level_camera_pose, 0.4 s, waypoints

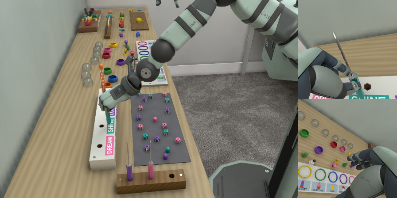R 83 269 1217, 0 100 0, -89 0 46, 81, tips 13 -10 103, 18 89 104, 3 90 105, -11 90 102. L -142 473 683, -29 86 41, 81 -1 58, 2, tips 12 -29 105, 13 -49 106, 5 -37 55, -9 -36 48. Base. Camera 600, -1 54 84, 100 1 0
R521567554500600500411500546081t500500500i500500500m500500500r500500500 L465618421471586541581499558002t500500500i500500500m500500500r500500500 B500500500

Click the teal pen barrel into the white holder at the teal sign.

L458619423471586542581499558000t501491498i501508498
